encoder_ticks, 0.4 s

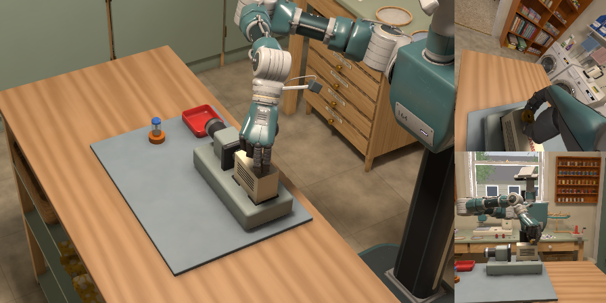R joints 103 49 -87 114 89 -64 24, 504 -44 173, -1 0 -100, 72 70 -1, 21, tips 16 28 124, 23 64 125, 6 64 125, -9 41 58, -21 40 52. Torso joints 586. Base. Camera 1271 983 1304, -41 -64 -65, -85 52 3
3220,2600,1054,3342,3058,1322,2326,21,16,28,124,23,64,125,6,64,125,-9,41,58,-21,40,52,586,0,0,2048

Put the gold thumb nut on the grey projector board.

3137,2557,1133,3178,3347,1246,1709,5,17,43,120,22,58,123,6,56,122,-10,42,56,-21,41,51,587,0,0,2048
